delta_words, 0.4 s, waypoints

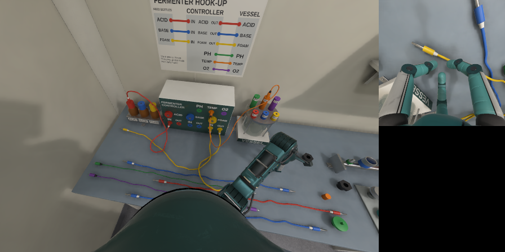R 395 650 283, 5 100 1, -92 5 -38, 24, tips 0 -19 153, 18 10 153, -18 10 153. Base. Camera 695, 0 79 61, 100 0 0

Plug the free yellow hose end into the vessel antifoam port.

R up 5 tipaway 0 close 1t500500500i499499500m500500500 B500500500
